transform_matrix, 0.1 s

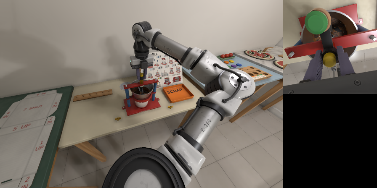R 703 26 246, 0 1 -100, 36 -93 -1, 28. Camera 251 4 567, 70 4 -71, 5 -100 0
matrix: 0.933 0.359 0.003 0.703 0.359 -0.933 0.007 0.026 0.005 -0.005 -1.000 0.246; gripper: 0.028

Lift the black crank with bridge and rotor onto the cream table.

matrix: 0.933 0.360 0.004 0.703 0.360 -0.933 0.007 0.026 0.006 -0.005 -1.000 0.267; gripper: 0.000
